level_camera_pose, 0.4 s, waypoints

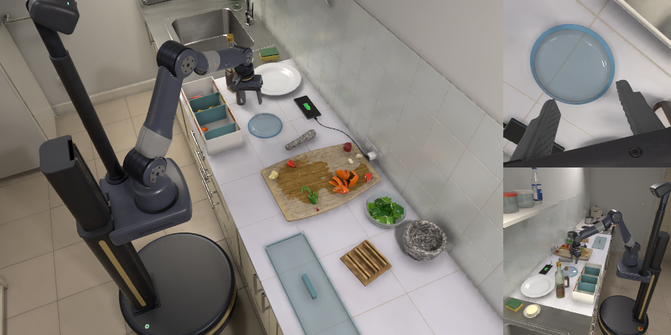R -39 1078 1256, 14 99 1, -96 13 26, 60. Base. Camera 1226, -3 77 64, 100 4 0
R490770564514599501404513526060 B500500500

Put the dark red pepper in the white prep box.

R515770549520598501425515564060
